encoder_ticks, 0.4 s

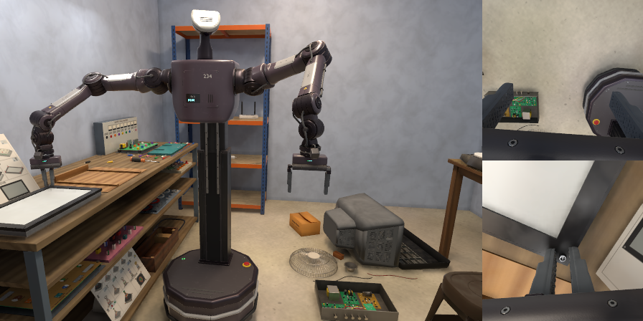R joints 22 89 -59 68 -55 12 -138, 292 -664 812, 0 0 -100, 51 -86 0, 14. L joints -49 122 13 96 -48 16 119, 439 455 897, 0 0 -100, 0 -100 0, 110. Torso joints 763. Base. Camera 1439 373 1223, -96 -14 -23, -15 99 1
2301,3066,1381,2824,1417,2186,476,14,1491,3430,2200,3135,1497,2235,3405,110,763,0,0,2048

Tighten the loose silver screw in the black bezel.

2293,3068,1385,2823,1423,2194,555,0,1491,3430,2200,3135,1497,2235,3405,110,763,0,0,2048
